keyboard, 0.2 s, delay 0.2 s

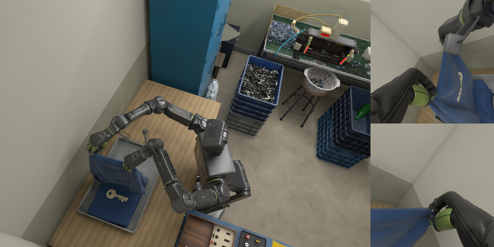R -374 1269 592, -42 85 -33, -66 -53 -53, 1, tips 18 43 122, 25 61 127, 4 58 127, -13 50 121, -28 52 110. L -175 1267 524, -15 99 -6, 92 16 37, 0, tips 17 -47 122, 17 -60 126, 4 -55 125, -13 -51 121, -27 -52 109. Base. Camera 2490, 8 84 53, 100 -9 0

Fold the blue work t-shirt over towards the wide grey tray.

R> d3 s27 q2 x1 L> d6 s20 q2 B 0 -2 -2.1
